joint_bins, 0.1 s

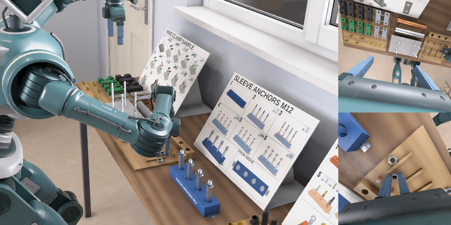R joints 64 33 -78 98 -111 92 -1, 446 -126 785, -1 -1 -100, -90 44 1, 20. L joints 115 55 -87 106 -69 108 -125, 402 253 1089, 0 0 -100, 0 -100 0, 110. Torso joints 336. Base. Camera -84 -1330 1547, 38 82 -42, 92 -40 4

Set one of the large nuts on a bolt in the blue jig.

128 128 128 128 128 128 128 0 128 128 128 128 128 128 128 255 128 128 128 128
